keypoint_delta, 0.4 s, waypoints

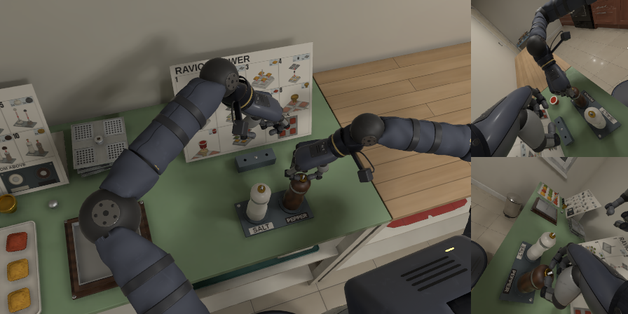R 235 856 461, 0 100 -1, -100 0 -6, 7, tips 18 30 106, 18 61 108, 6 44 68, -10 41 60, -21 40 54. L 113 722 497, 0 100 -1, -97 0 -22, 18, tips 17 -24 106, 17 -70 107, 6 -44 74, -10 -40 66, -22 -39 60. Base. Camera 1015, 6 85 52, 100 -7 0

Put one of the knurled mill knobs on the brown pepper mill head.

R500500500511500501489500499t499493500i499509499m500499505r500498503l500500502 L500500500496500499504500501t500500500i500500500m500500500r500500500l500500500
